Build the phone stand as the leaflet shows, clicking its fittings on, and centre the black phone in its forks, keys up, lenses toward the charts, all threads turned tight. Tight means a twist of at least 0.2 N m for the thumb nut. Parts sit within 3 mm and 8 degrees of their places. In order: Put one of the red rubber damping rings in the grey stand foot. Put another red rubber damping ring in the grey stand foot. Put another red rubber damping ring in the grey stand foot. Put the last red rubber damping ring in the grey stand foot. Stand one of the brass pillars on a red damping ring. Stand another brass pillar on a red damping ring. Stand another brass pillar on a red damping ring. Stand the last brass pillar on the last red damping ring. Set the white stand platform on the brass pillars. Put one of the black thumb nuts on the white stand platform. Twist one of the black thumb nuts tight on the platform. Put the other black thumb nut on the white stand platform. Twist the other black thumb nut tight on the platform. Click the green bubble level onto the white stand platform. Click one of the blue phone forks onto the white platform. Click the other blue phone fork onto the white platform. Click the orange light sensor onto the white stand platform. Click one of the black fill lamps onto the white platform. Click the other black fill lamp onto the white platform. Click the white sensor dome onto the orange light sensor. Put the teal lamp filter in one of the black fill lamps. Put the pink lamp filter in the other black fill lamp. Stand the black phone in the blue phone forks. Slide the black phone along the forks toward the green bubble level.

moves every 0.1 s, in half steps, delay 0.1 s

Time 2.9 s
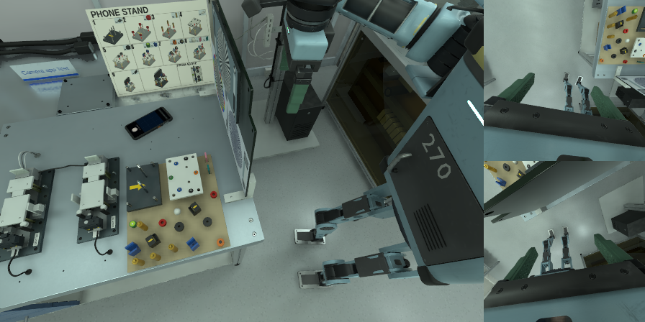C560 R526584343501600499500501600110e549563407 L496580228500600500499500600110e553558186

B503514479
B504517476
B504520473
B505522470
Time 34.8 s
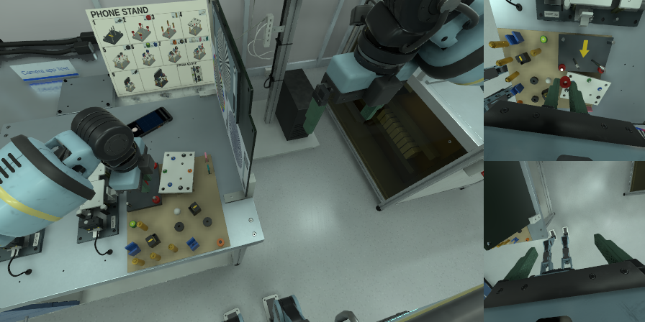C560 R547583321500600499596501529110e616563319 L438639309500600500492500600019e399584241

L442552478
L475572492
L496562499
L500534500
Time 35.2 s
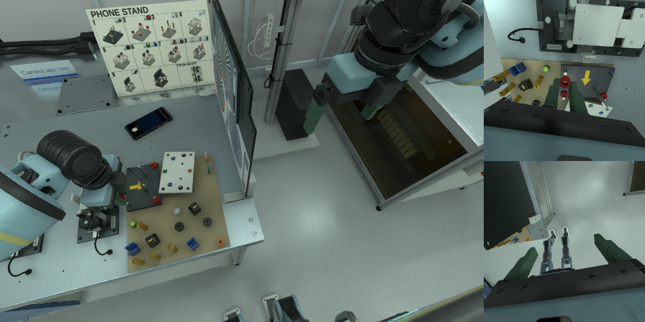C560 R547583321500600499596500529110e616563319 L428651305500600499492501600019e397589236

L500514500
hold
hold
hold
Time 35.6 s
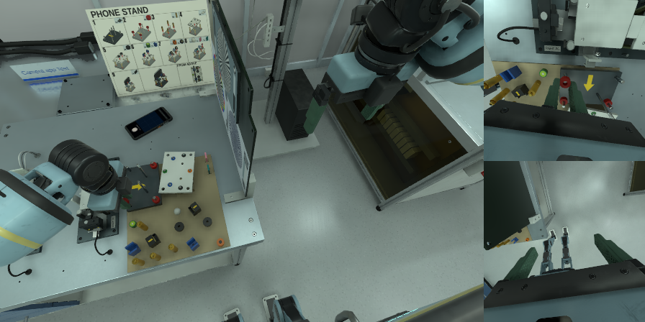C560 R547583322500600499596500529110e616563318 L428654305500600500492500600019e398589236

hold
L501500502
L501504502
L502514501
L502520499
L500524500
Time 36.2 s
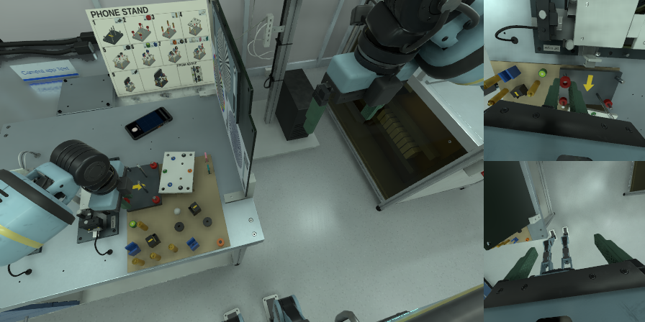C560 R547583321500600499596500529110e616563318 L428656306500600500492500600019e398590236

L500526500
L500530500
L500522500
L500514500
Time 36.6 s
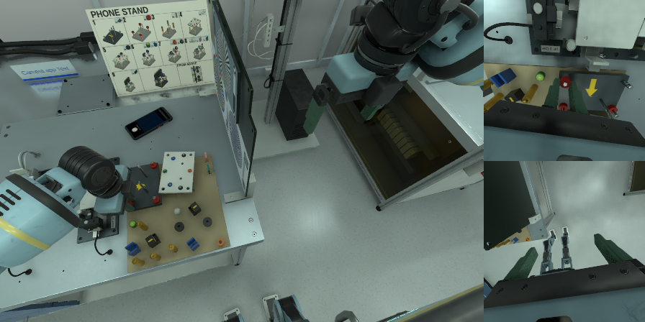C560 R547584322500600499596500529110e616563319 L428661306500600500492500600019e399593236

L500508500
hold
L500502500
hold
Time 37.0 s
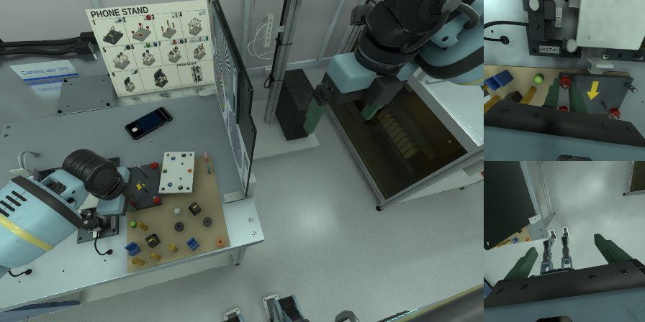C560 R547583321500600499596500529110e616563319 L428662306500600500492500600019e399593236

hold
L500500500500500500515
L500500500500500500507
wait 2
L500492500
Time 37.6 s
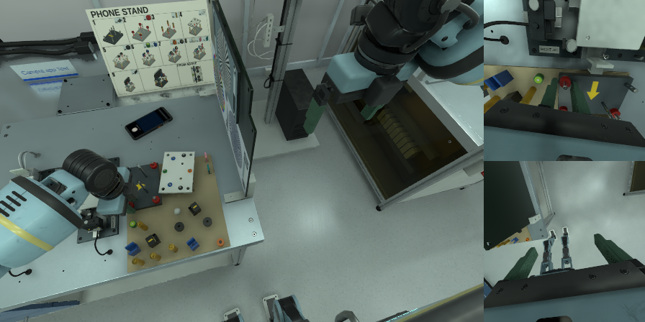C560 R547583321500600499596500529110e616563319 L428662306500600500492500600026e399593236

L500476500
L500446500e492472500
L502408501500502500500e490456501
L511392510500518500540
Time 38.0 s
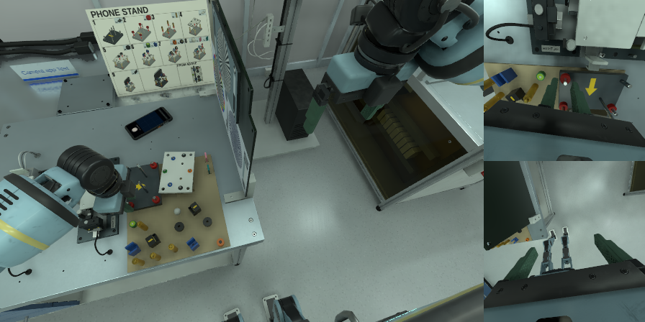C560 R547583322500600499596500529110e616563319 L428654306499600500492500600026e397588236

L525402524500542500540
L541436537498564501540
L550470549498582501540
L555492554500590500540e540492564
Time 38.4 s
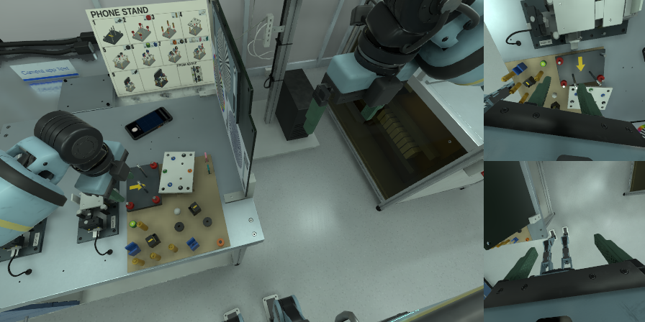C560 R547583321500600499596500529110e616563318 L435636312499600500528500596066e401583245

L558500555500592500535e542492564
L556500556501594502500e545494561
L557502553500594500500e548498558
L555506552502590499500
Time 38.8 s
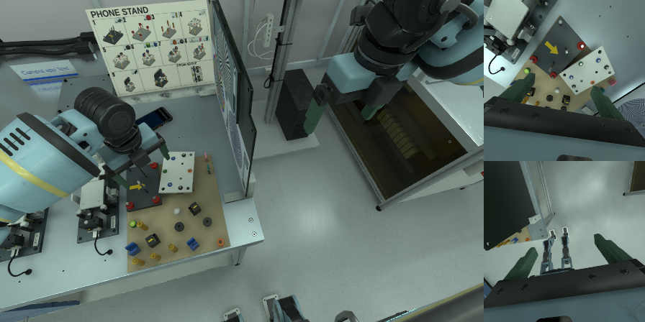C560 R547584321500600499596500529110e616563319 L447636323499600499583501556108e411581258

L550524547502582499500
L536552536500560500500
L518576520500532500500
L506584507500512500500
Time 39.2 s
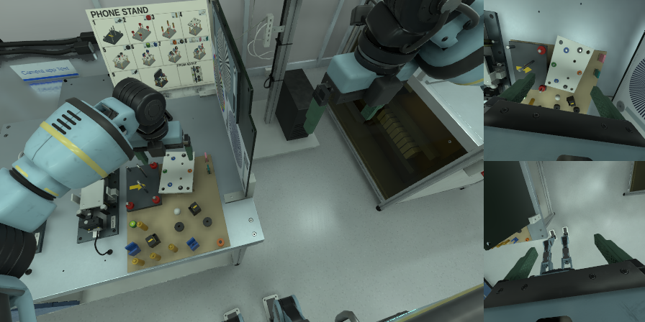C560 R548583322500600499596500529110e616563319 L456644333500600499600500507108e420586265

L501566502
L500540500
hold
L500504500
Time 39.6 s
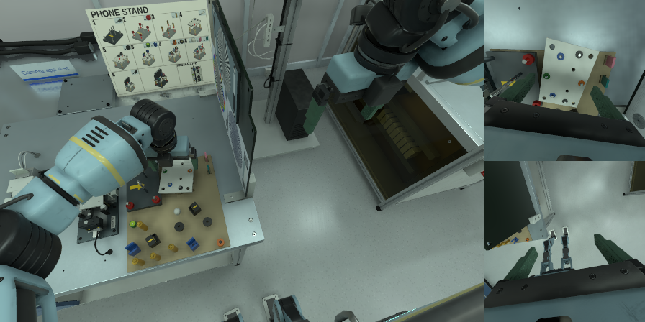C560 R547583321500600500596500529110e616563319 L456656333500600499600500504108e421591265

hold
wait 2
L500504500
L500510500e500498500
L502522499e502502499
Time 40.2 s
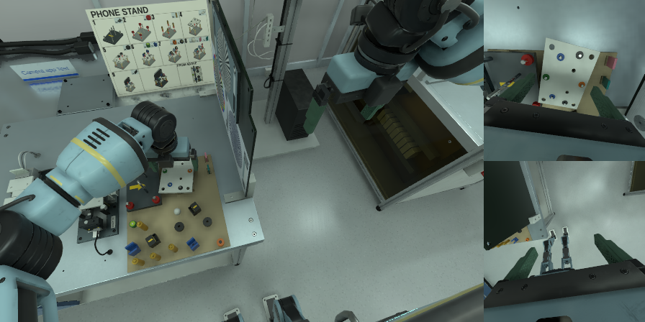C560 R547583321500600499596500529110e616563319 L456657333500600500600500505108e421591265

L500528500
L500524500
L500514500502502499478
L500506500
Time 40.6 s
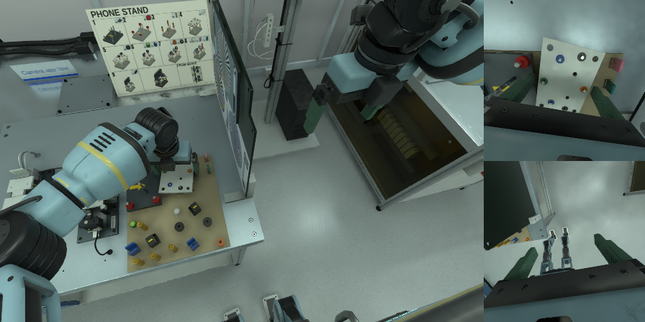C560 R547583322500600499596500529110e616563319 L456662333500600500600500504108e422593265

L499502498500500500500
hold
hold
L500500500
L501498498500494500500
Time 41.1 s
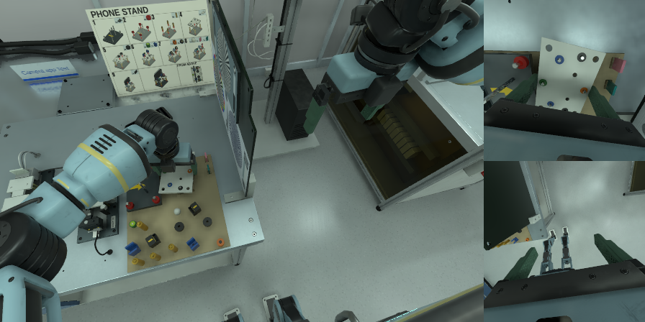C560 R547583321500600499596500529110e616563319 L456662333500600500600500504096e422593265

L503498489500478500500
L508496481500462500500
L510498475500448500500
L511498470499440498500
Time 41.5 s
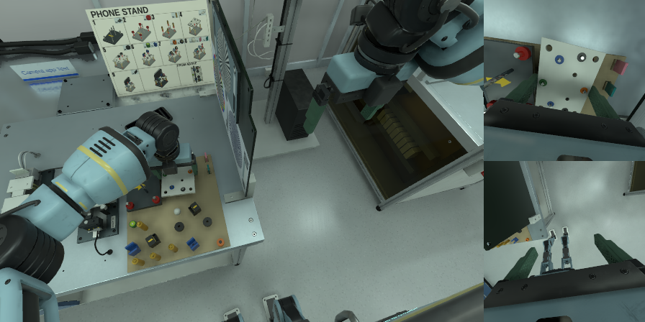C560 R547583322500600499596500529110e616563319 L458662330500600500597500524096e420594263

L510500468499442498500
L510500475500450500500e489502488
L506502484498470501500
L503502495498488501500
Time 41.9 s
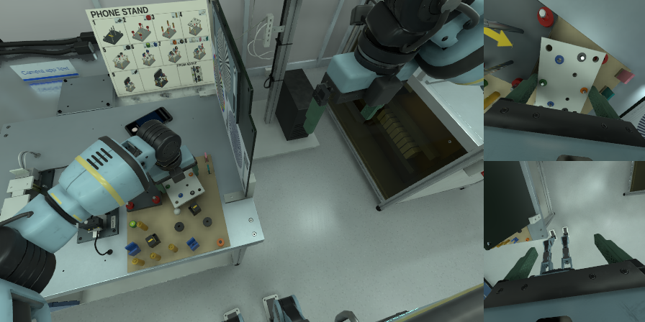C560 R547583321500600499596500529110e616563318 L460662324500600501580500560096e417595260

hold
hold
L501502498499500498500
hold
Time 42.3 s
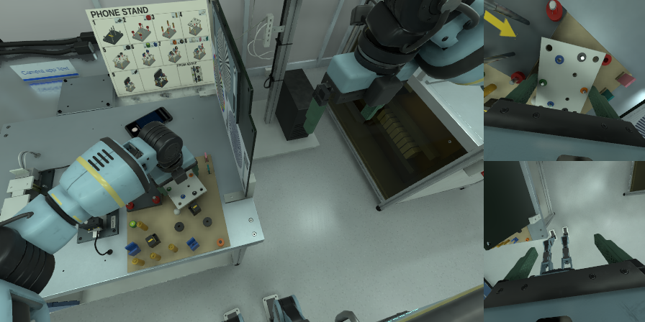C560 R547583321500600499596500529110e616563318 L460662324500600500579500562096e417595260

hold
hold
L500502500498500501514
L500502500498500501510
hold
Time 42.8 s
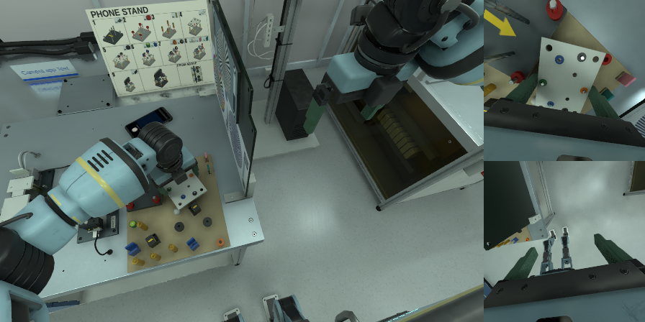C560 R547584321500600499596500529110e616563318 L460662323500600500579500562106e418596260

hold
L500488500
L500472500
L501458504502508499460
